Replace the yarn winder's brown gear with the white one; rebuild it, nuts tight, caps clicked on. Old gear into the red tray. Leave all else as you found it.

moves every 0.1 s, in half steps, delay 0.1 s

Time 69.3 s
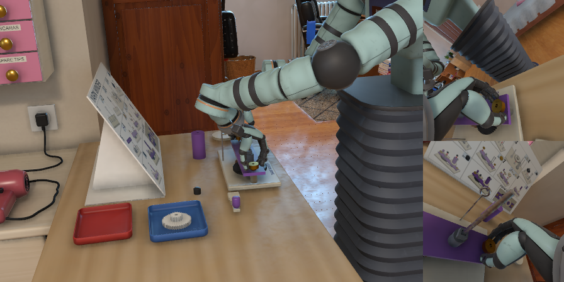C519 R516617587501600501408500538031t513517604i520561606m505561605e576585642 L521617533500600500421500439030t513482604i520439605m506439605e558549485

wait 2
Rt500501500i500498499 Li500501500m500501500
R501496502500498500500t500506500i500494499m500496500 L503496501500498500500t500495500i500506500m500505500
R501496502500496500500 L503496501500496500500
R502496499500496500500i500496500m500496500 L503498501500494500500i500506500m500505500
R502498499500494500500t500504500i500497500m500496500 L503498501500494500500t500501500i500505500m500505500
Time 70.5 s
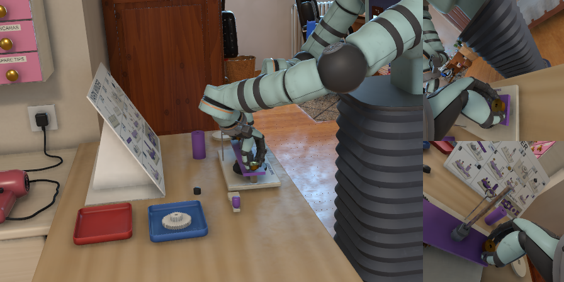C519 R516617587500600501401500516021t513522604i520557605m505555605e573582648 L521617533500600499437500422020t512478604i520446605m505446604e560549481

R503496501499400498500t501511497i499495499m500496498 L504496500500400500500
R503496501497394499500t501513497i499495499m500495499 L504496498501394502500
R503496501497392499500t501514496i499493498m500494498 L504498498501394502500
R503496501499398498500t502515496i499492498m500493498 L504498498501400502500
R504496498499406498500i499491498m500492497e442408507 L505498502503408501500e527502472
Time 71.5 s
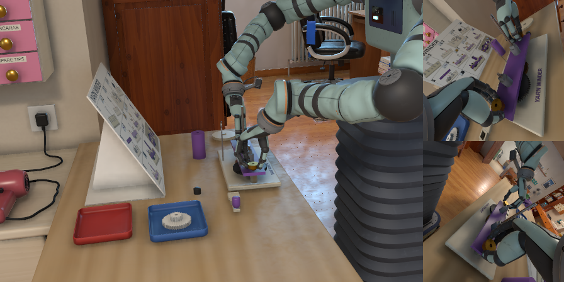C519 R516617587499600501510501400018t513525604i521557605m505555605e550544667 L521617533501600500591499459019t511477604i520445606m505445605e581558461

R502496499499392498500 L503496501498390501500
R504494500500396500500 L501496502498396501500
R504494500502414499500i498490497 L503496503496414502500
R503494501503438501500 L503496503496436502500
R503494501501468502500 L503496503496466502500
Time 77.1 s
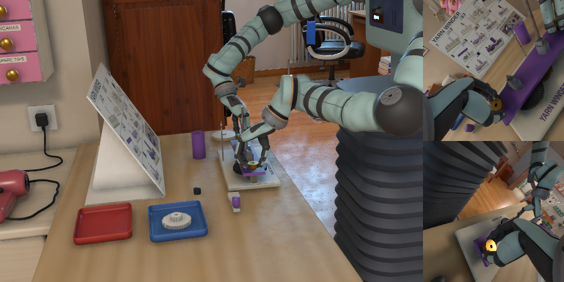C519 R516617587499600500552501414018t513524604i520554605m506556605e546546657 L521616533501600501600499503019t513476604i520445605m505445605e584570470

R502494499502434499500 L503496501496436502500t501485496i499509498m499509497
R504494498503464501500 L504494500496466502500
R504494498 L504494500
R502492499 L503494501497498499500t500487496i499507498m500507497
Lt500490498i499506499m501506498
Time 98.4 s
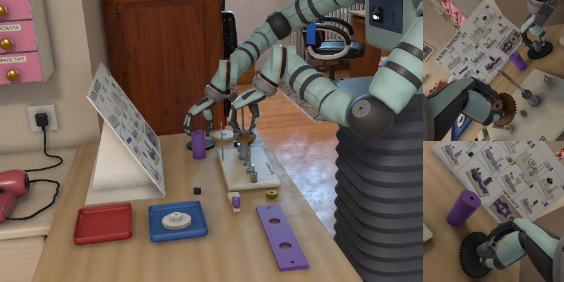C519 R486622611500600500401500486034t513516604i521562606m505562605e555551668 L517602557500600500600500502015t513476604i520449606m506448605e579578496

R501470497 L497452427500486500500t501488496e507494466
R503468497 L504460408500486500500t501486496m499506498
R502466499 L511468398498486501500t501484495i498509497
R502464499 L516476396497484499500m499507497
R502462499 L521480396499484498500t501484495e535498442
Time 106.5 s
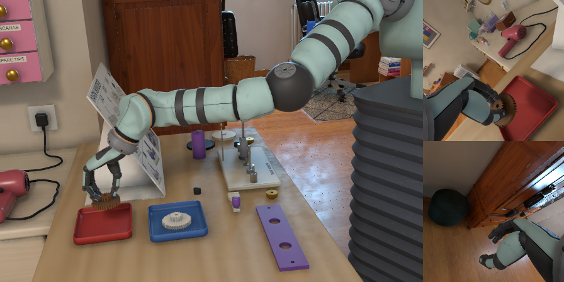C519 R602602696500600500439500579034t513516604i520563606m505563605e689541668 L439612488501600501599499511014t513475604i520449606m505449605e535556478

L499500498
Lt500486496i499507498m500505498
Lt500489497i499506498m500504498
hold
hold
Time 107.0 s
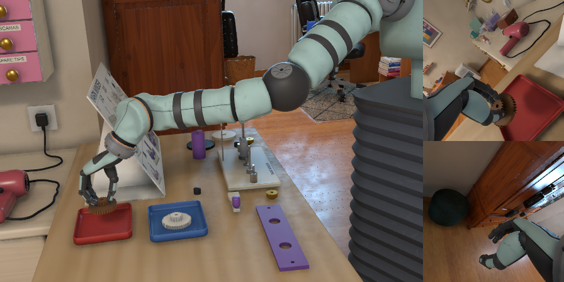C519 R602602696500600500439500579034t513516604i520563606m505563605e689541668 L438613487500600500599500512015t512475604i521449606m505448605e533557480

L501496502t501489497
L499496503
hold
hold
hold
L504508514498502501500
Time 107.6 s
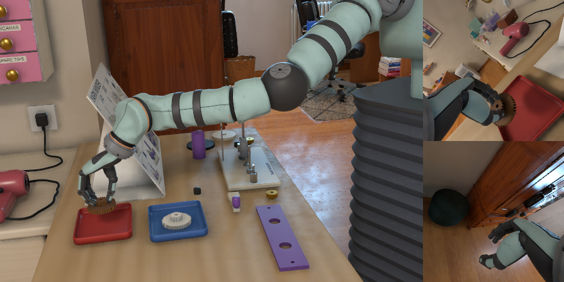C519 R602602696500600500439500579034t513516604i520563606m505563605e689541668 L438613488500600500599500512015t512476604i521449606m505448605e533557480

L503524525
L503538521501504502500
L502546514501504502500
L502538505
L503526501t502488497i498507498m500506498
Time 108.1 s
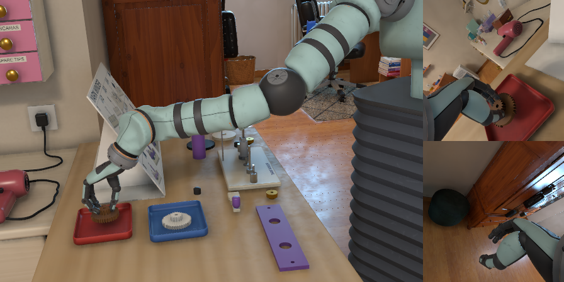C519 R602602696500600500439500579034t513516604i520563606m505563605e689541668 L438622492500600500600500510015t512476604i521449606m505448605e532560485

L503510501t502489497i498506498m500505498
hold
hold
hold
hold
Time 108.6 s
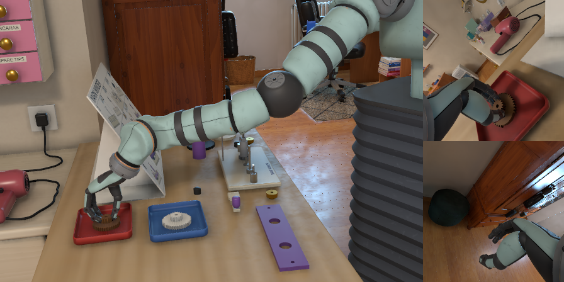C519 R602602696500600500439500579034t513516604i520563606m505563605e689541668 L438626493500600500600500510015t512476604i520448606m506448605e532562487

L502498499t501494499i500503499m500502499
Lt499500500i500501500m500501500
Lt500501500i500499500m500499500
Lt500501500i500498500m500498500
Lt500502500i500497500m500497500
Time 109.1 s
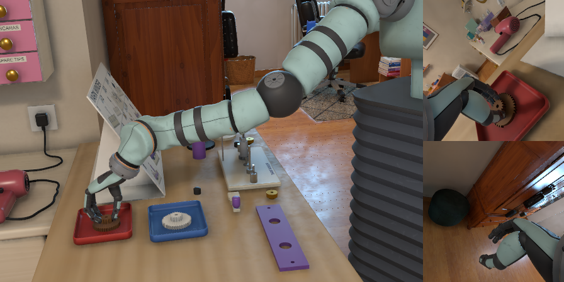C519 R602602696500600500439500579034t513516604i520563606m505563605e689541668 L438626493500600500600500510018t512478605i520447606m506447605e532562487

L504494498t500503500i500497500m500497500
L504480498t500508500i499490500m500491500
L506464499t500513500i500486500m500487500
L522458499t501514500i500485500m500485500
L539462500500498500500t501509500i500490499
L568470500500496500500
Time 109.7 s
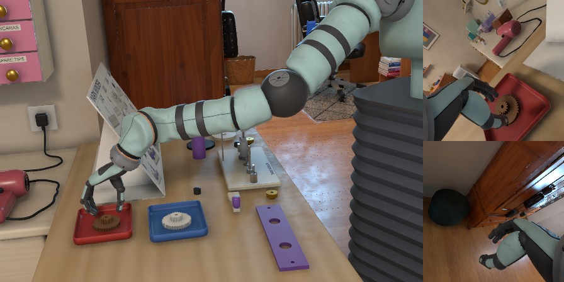C519 R602602696500600500439500579034t513516604i520563606m505563605e689541668 L440620492499600500600501510043t512489605i520433606m506434606e534560482

L592478500502494499500
L605490498502494499500t500501500i500499500
L605500498500494500500
L592506500
L576510498501496497500
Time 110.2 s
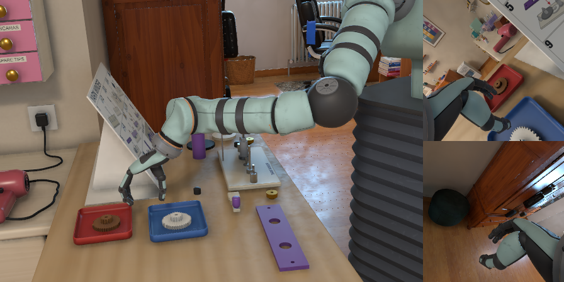C519 R602602696500600500439500579034t513516604i520563606m505563605e689541668 L463616492499600499599502515053t513493605i520428605m506428605e555562467

L556512498501496497500
L537512499
L518506501
L506500499
hold
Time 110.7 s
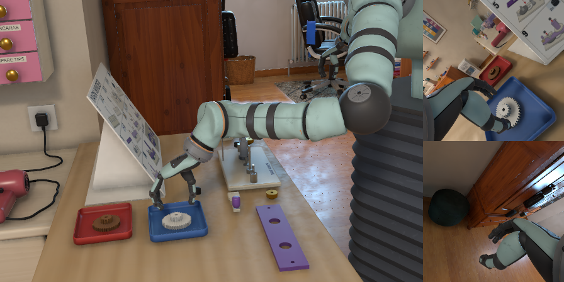C519 R602602696500600500439500579034t513516604i520563606m505563605e689541668 L476619492499600500599501517053t513494605i520428605m506428605e566564464

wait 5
L504496498
hold
hold
hold
L500512496500498500500t500494500i500506500m500506500
L501524493t500489500i500511500m500511500
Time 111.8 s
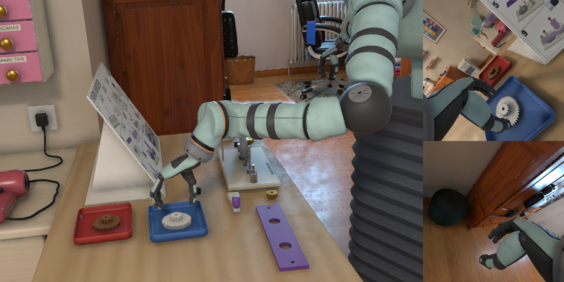C519 R602602696500600500439500579034t513516604i520563606m505563605e689541668 L476620492500600500598500517053t513494605i520428605m506428605e566564464

L502526495t500488500i500512500m500512500
L501522497t500489500i500512500m500512500
L502510499t500490500i500512500m500513500
Lt500490500i500512500m500511500
Lt500490500i500506500m500506500
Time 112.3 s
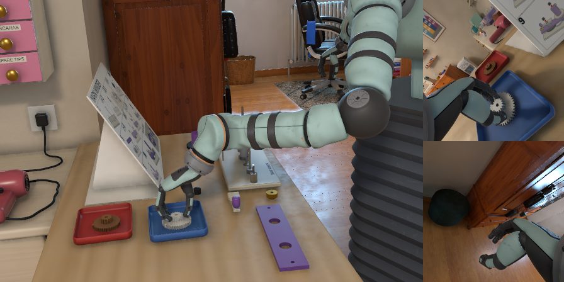C519 R602602696500600500439500579034t513516604i520563606m505563605e689541668 L476626491500600500598500518021t513479605i520445606m506446606e566567466

Lt500500499i500501499m500501499
L502498499t501493497i499503498m499504497
Lt501487495i498507497m499507496
Lt502482494i498508497m499508496
Lm500507497
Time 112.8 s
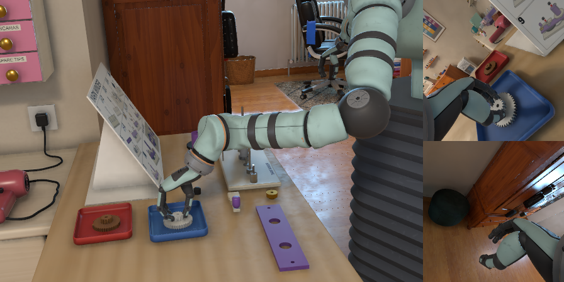C519 R602602696500600500439500579034t513516604i520563606m505563605e689541668 L476626491500600500598500518015t513476604i520448605m505449605e566567466

Li499509497m500507497
hold
hold
L502476499
L501458502
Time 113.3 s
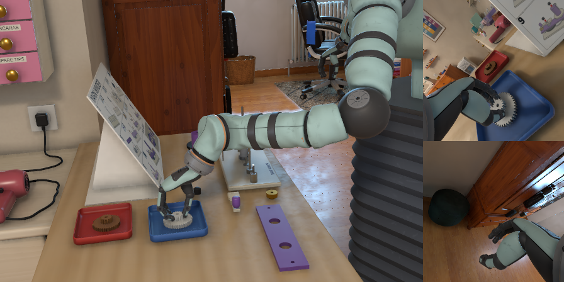C519 R602602696500600500439500579034t513516604i520563606m505563605e689541668 L476625491500600500598500518015t513476604i520448605m505449605e566567466

L496460511500502500500
L492470526502506499500
L488468552502512499500
L486462575500518500500
L493458589500520500500
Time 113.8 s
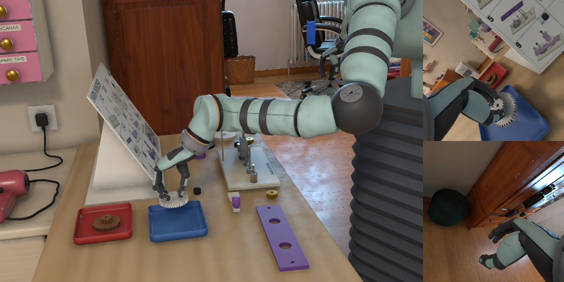C519 R602602696500600500439500579034t513516604i520563606m505563605e689541668 L474616500500600500599500511015t513476604i520448605m505449605e563564465

L503456593500522500500
L512456593500522500500
L517454594500522500500
L520454592502522499500
L526456591502522499500
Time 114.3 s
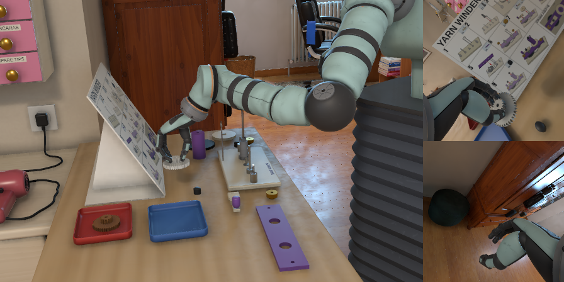C519 R602602696500600500439500579034t513516604i520563606m505563605e689541668 L476605526500600499600500490015t513476604i520448605m505449605e552564470

L531456591500522500500
L533458591502522499500
L536458589502522499500
L538458588502522499500
L540460587502522499500
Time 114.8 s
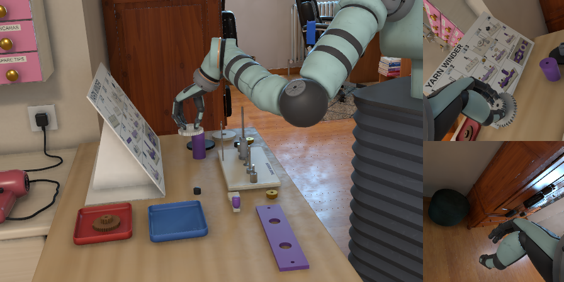C519 R602602696500600500439500579034t513516604i520563606m505563605e689541668 L484594551500600500595500470015t513476604i520448605m505449605e542564478

L544460587500522500500
L546460587500522500500
L548460586502522499500
L550462585502522499500
L552464584501522497500
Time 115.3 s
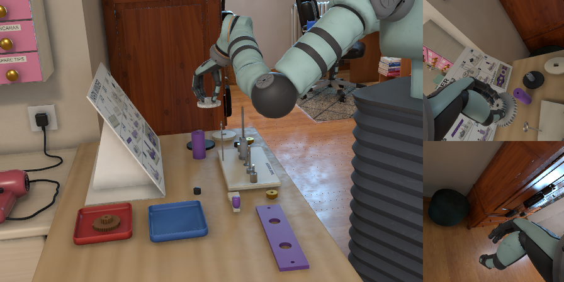C519 R602602696500600500439500579034t513516604i520563606m505563605e689541668 L496584576499600500587501451015t513476604i520448605m505449605e530564493

L556466584501522497500
L557468582502524499500e477504583
L561468580502524499500e484506584
L564470578502522499500e487502587
L566474577502522499500e492500587
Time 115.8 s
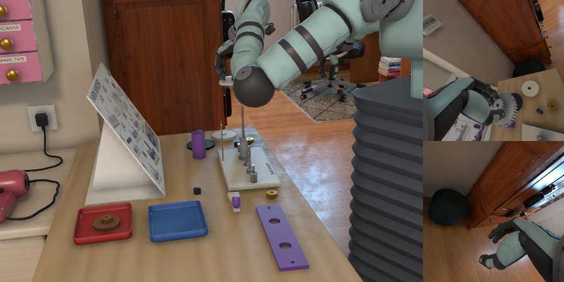C519 R602602696500600500439500579034t513516604i520563606m505563605e689541668 L512575599499600500574500433015t513476604i520448605m505449605e522564514

L572478575502522499500e498500587
L576484571502522499500e507502583
L579490563501522497500e515506577
L582502548500520500500
L579514534500520500500
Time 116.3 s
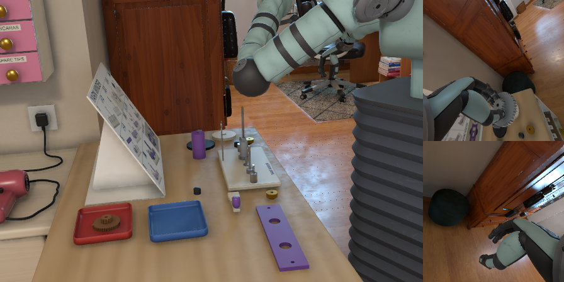C519 R602602696500600500439500579034t513516604i520563606m505563605e689541668 L532572619500600500559500419014t513475604i520448605m505449605e522564538

L564518515502516499500
L546520499502512499500
L524512495
hold
Lt501485495i498510497m500506498
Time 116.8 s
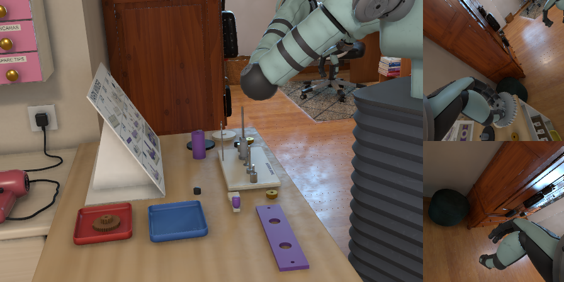C519 R602602696500600500439500579034t513516604i520563606m505563605e689541668 L545577622499600500550500413014t513475604i520448605m505449605e527568543

hold
hold
hold
L500498496
hold
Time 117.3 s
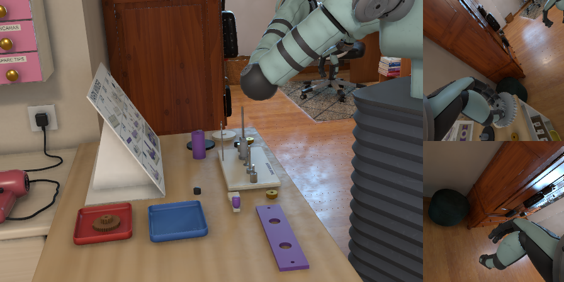C519 R602602696500600500439500579034t513516604i520563606m505563605e689541668 L545577622500600500550500413014t512475604i520448605m506449605e527568543

hold
L501496497
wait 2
B500500501
B501499508
B502498517
B503498526
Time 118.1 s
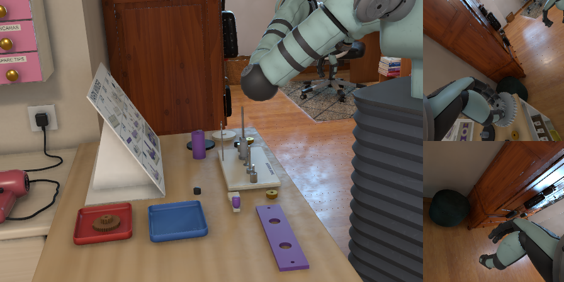C519 R600602696500600500438500578034t513516604i520563606m505563605e688541669 L544577620500600500551500414014t512475604i520448605m506449605e527568542

B504497535
B505496543
B505496550
B506496557
B507495563
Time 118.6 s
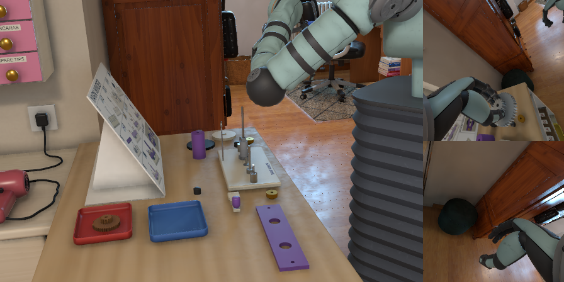C519 R578602692500600500426500567034t513516604i520563606m505563605e671541678 L534577608500600500564500424014t512475604i520448605m506449605e530568529

B508494568
B509494573
B509494576
Lt503485495i498511496 B509494578
B509493580
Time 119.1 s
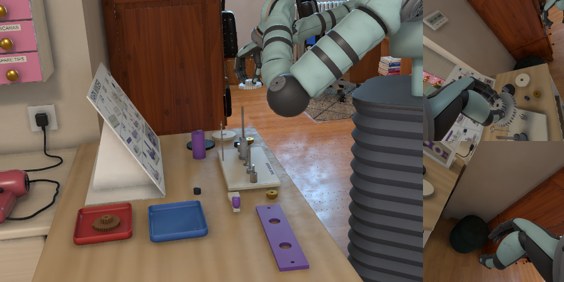C519 R541602676500600500410500544034t513516604i520563606m505563605e636541688 L523577584500600500583500444014t512475604i520448605m506449605e539568507

B509493580
B509494579
B509494577
B509494574
B508494570
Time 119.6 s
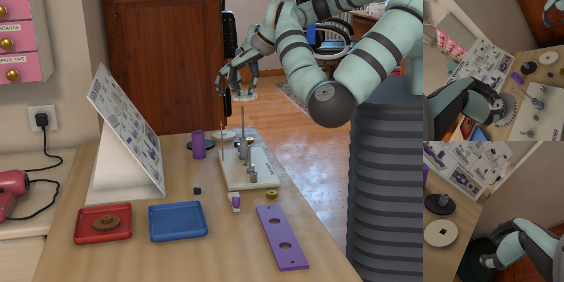C519 R508602648500600500401500515034t513516604i520563606m505563605e594541688 L518577555500600500596500472014t513476604i520448605m506449605e557568486

B507495566
B507495560
B506495553
B505496546
B504497538
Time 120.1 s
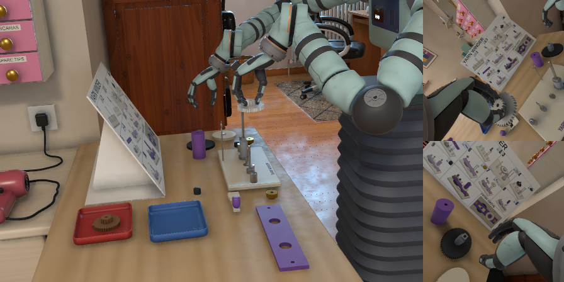C519 R489602620500600500400500492034t513516604i520563606m505563605e562541679 L521577532500600500600500495014t513476604i520448605m506449605e575568474

B503498529
B502498520
B502499512
hold
hold
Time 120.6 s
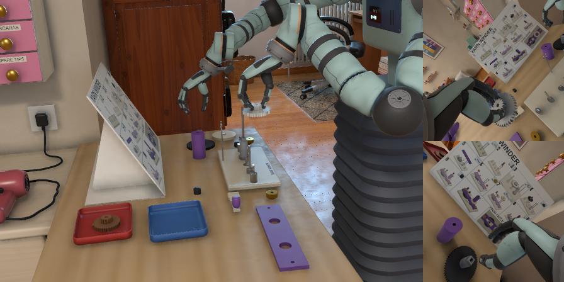C519 R484602609500600500401500484034t513516604i520563606m505563605e550541672 L523577524500600500600500503014t513476604i520448605m506449605e584568470

hold
hold
L499500522
L497508546
L494522569500502500500
L492534583
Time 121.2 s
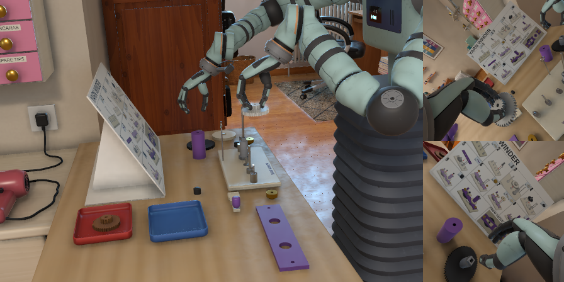C519 R484602609500600500401500484034t513516604i520563606m505563605e550541672 L522578528500600500600500503014t513476604i520448605m506449605e581569474

L491544586
L492554583501502502500
L493564576503504501500
L495570566
L498572547
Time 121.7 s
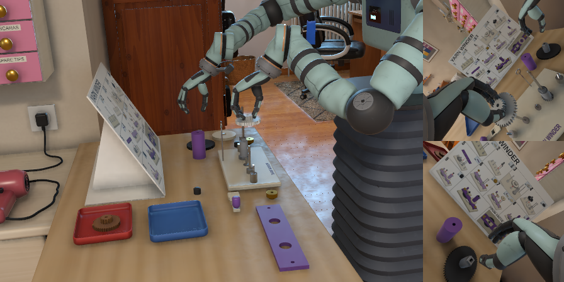C519 R484602609500600500401500484034t513516604i520563606m505563605e550541672 L519592551500600499600500501014t513476604i520448605m506450605e576574490

L499572531501502502500
L500562515e503502503
L501552506e501500497
L502544505
L502534505
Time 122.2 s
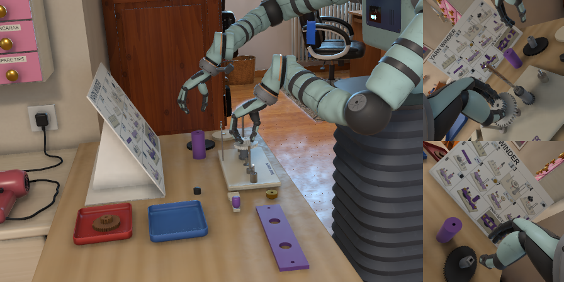C519 R484602609500600500401500484034t513516604i520563606m505563605e550541672 L518611560500600499600500500014t513476604i520448605m506450605e577576494

L502516504
hold
hold
hold
hold
hold
